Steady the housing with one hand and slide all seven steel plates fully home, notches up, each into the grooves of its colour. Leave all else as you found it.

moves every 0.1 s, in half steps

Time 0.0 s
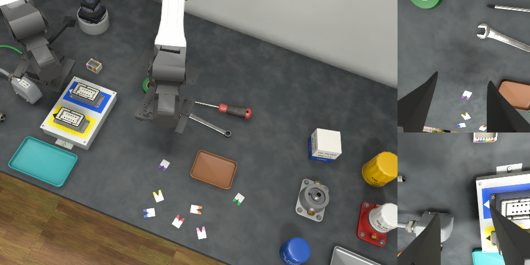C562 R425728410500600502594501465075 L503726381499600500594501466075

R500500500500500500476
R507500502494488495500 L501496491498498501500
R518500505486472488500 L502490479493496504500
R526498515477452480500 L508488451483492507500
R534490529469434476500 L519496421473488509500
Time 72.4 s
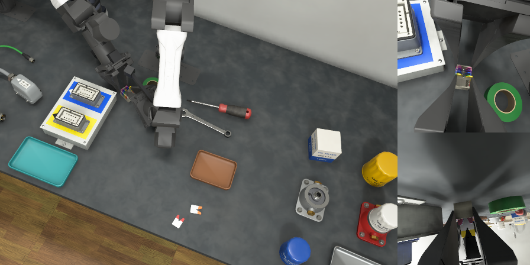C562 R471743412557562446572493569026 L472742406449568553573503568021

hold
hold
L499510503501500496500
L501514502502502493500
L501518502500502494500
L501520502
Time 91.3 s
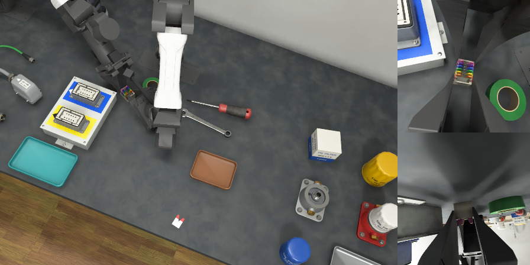C562 R471743412557562446572493569026 L473745405451570551572500569029

L525458459479510507500
L535460424456516512500
L542466388433524515500
L549468363416532514500
L553474351406536509506
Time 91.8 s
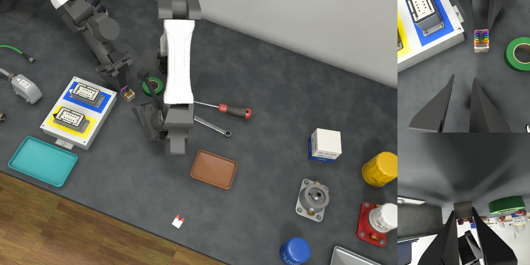C562 R471743412557562446572493569026 L481737385449581529580533550029

L558488347405538505500
L561498350410538499500
L563504348413538492500
L565508349418538486500
L569508354423536483500
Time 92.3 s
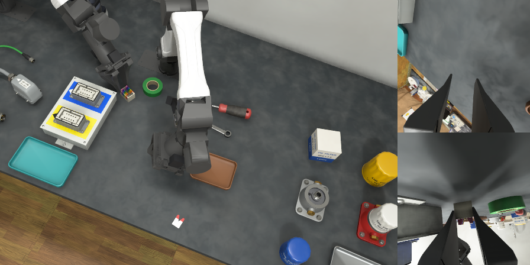C562 R471743412557562446572493569026 L495736349454586480589545488035

L573510355424534478500
L574512363429530474500
L564518379437526474500
L555524403448522477500
L540532427462516481500
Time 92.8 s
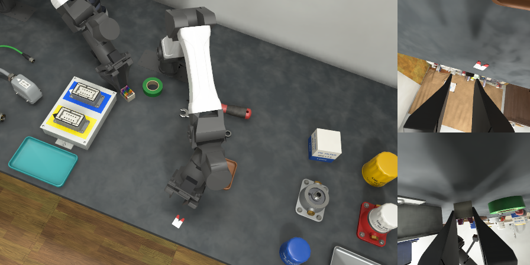C562 R471743412557562446572493569026 L512739318462574444586506450035

L523544455479510488500
L507550477492506494500
L499546490499502496500
L497536499
hold
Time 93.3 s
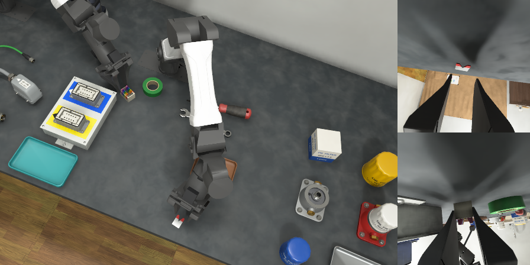C562 R471743412557562446572493569026 L514746311464570438584495446035

hold
hold
L490524501503500503500
L486530502504500505500
L486532502504500505500
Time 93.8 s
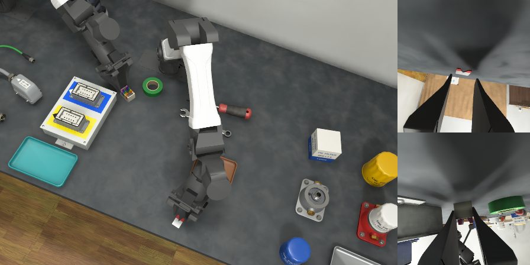C562 R471743412557562446572493569026 L513748311463570438584497446035

L490528503
L492526502
L492526502
L492528502503502503500
L492530502
L490532503503502503494
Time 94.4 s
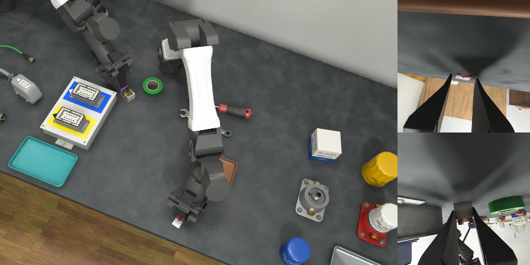C562 R471743412557562446572493569026 L513749311463569438584497446035

hold
L491530505506502505494
hold
L492530507506500505494
hold
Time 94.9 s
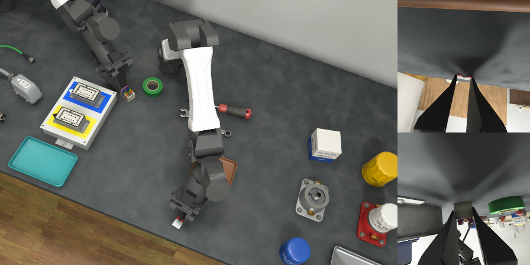C562 R471743412557562446572493569026 L513749311463568437584496446021

hold
L492532509507502502500
L492532509507502502494
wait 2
L491488511508500504500
L490450520511496507500
L476426543526488515500
L462410565536482520500
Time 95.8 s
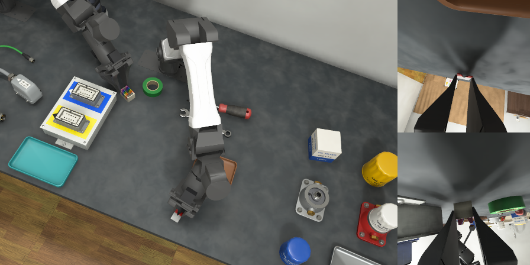C562 R471743412557562446572493569026 L511746316461574445586507449021

L448406586545474523500
L437414610556468524500
L432434629564466524500
L434454641572464521500
L439462643576462516500
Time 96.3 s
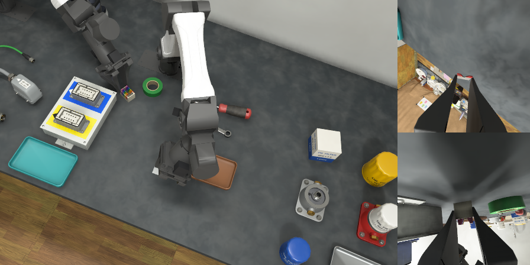C562 R471743412557562446572493569026 L496731344454586476589544487021

L442468647580460512500
L443478650584458507500
L444490652589458501500
L447502649588462493500
L452512645587466489500
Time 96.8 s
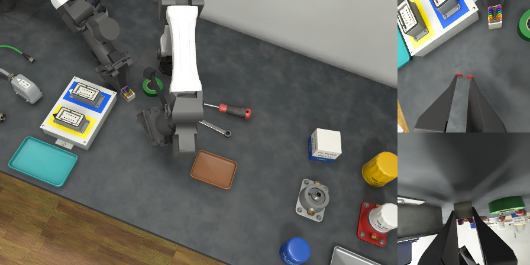C562 R471743412557562446572493569026 L482728379450584522580535549021

L457524629577474490500
L465534601563484493500
L472536572541492497500
L479538547525496500500
L486534528513498500500
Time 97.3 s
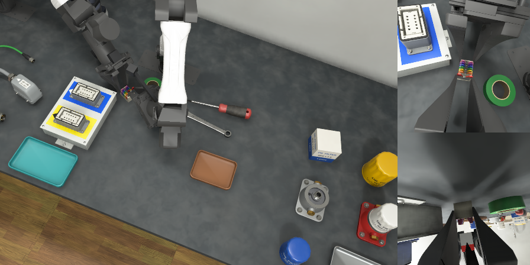C562 R471743412557562446572493569026 L474736402449569551573503568021

L491526518
L494514508504498501500
hold
hold
L496504501
hold
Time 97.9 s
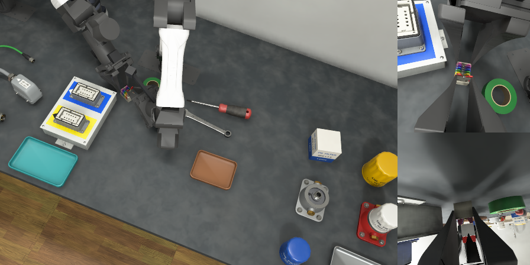C562 R471743412557562446572493569026 L474739404450568553573501568021

L496508501
L496510499
L494510502
L496510501
L496510501
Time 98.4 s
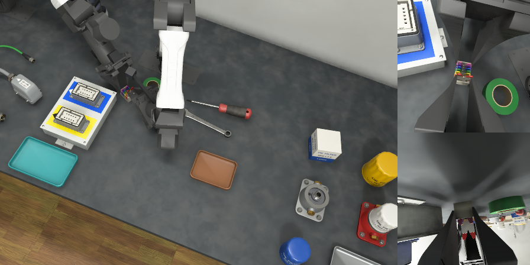C562 R471743412557562446572493569026 L474740404450568553573501568021

hold
L496508501
L496510501
L496510501
L496510501
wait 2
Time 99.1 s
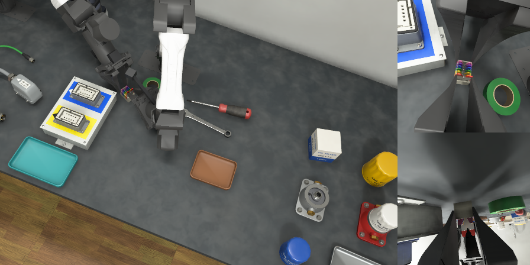C562 R471743412557562446572493569026 L474741404450568553573501568021

hold
L499512503501500497500
L499516503501500496500
L499520504
L499522504
L499524504
L499526504
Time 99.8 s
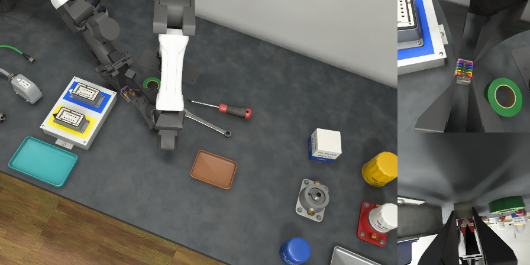C562 R471743412557562446572493569026 L473743404450568553572500569021

L501522504499502496500
L501514504
hold
L501508504501502497500
hold
L501506504501502497510
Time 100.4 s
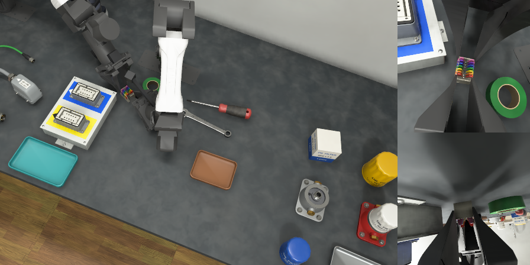C562 R471743412557562446572493569026 L473745404450569553573500569021

L501506504501502497508
L503504501
L509488495499502496500
L515466487496502493500
L519444475484502484500
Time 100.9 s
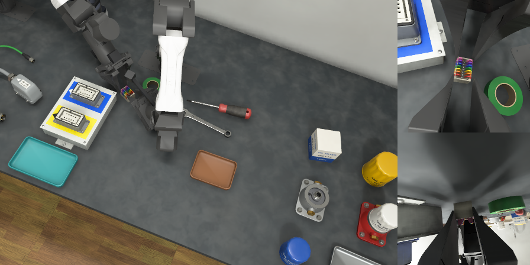C562 R471743412557562446572493569026 L474743404452570553573499568029

L521434468474502479531
L519438473474502479500
L514452485479500481500
L511468494485500486500
L506476498489500491500
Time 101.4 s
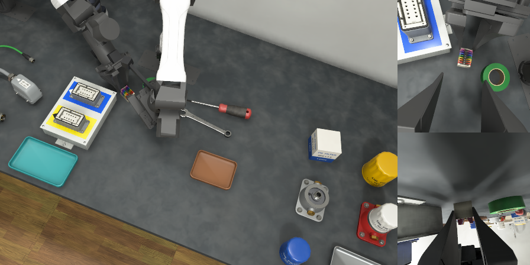C562 R471743412557562446572493569026 L478731399463584540574500568060

hold
L501490497
hold
hold
R500472500 L501494502499500496500
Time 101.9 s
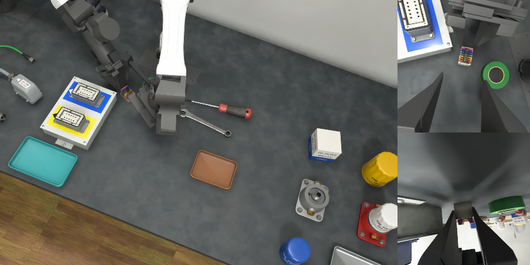C562 R471743412557562446572493569026 L478730398464585537573501568060

R498442501
R486408502499496498500
R473380507496490493500
R437382514494486494500
R396408523494486495500
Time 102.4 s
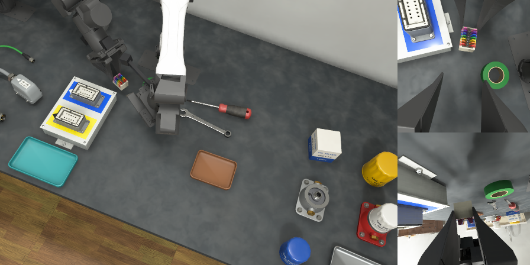C562 R464729415558564450569494572026 L478730398464586537573501568060

R367452538496484499500
R362488548499480503500
R369512544496476501500
R378524533492474496500
R409550517492480496500
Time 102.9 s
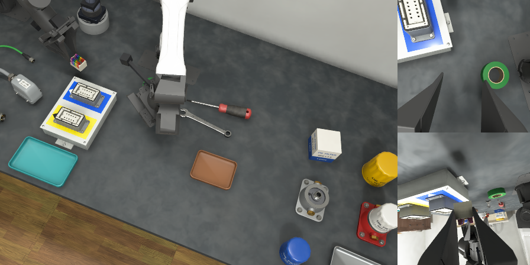C562 R431726423565563458556497582026 L478730398464586537573501568060

R442572504495484497500
R474572498499490498500
R493558498
R500540500
R501530502
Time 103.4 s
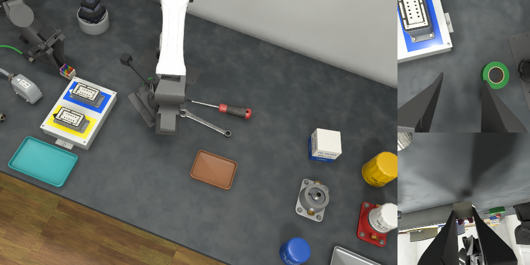C562 R423741424568563462551497586026 L478730398464586537573501568060

R501524502500498500500
R500520500
R502516499
R503512501
R499514503
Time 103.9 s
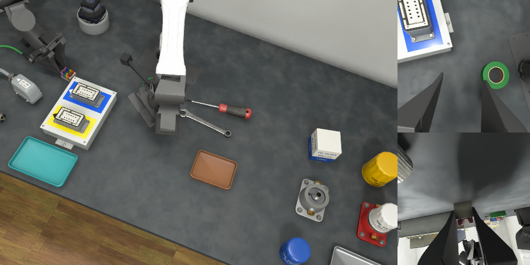C562 R423745424568563462551497586026 L478730398464586537573501568060

R497516503
R497518505
R496518508
hold
hold
R494518508505498503514
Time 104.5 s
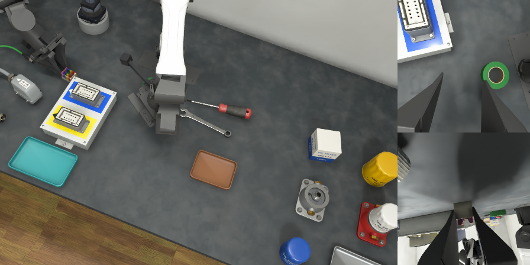C562 R424744424569561461551498586026 L478730398464586537573501568060

hold
hold
hold
R490500507503498503500
R484476509504498505500
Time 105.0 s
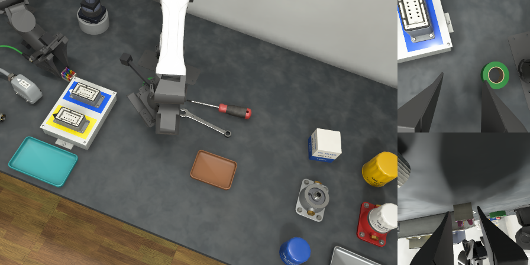C562 R423745424568562462551497586040 L478730398464586537573501568060

R474450510505500509500
R468426506501502510500
R464416505500502513524
R461418510503502516500
R464430513503502516500
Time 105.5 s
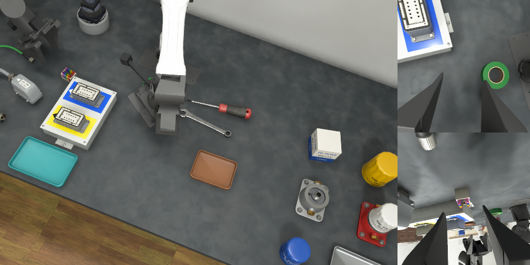C562 R415732428561572466552497586064 L478730398464586537573501568060

R470446512502500512500
R475460508501500508500
R484468503497502505500
R489474499
hold
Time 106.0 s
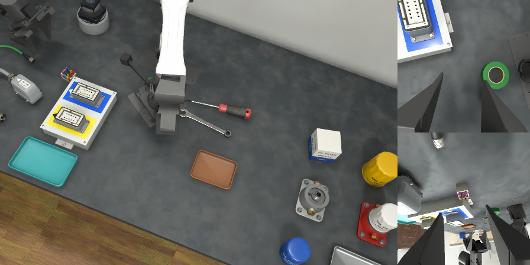C562 R410725431556576468552498586064 L478730398464586537573501568060

hold
hold
hold
hold
hold
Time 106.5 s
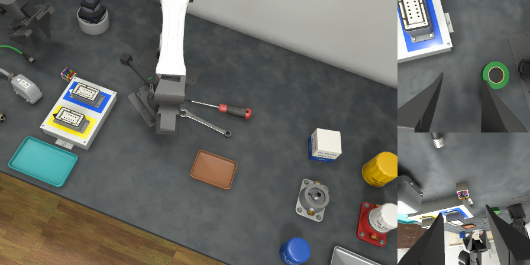C562 R410725431556576468552498586064 L478730398464586537573501568060

hold
hold
hold
hold
hold
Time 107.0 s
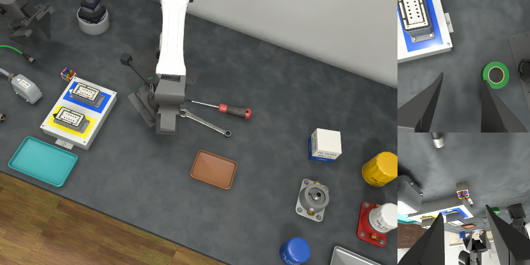C562 R410725431556576468552498586064 L478730398464586537573501568060

done
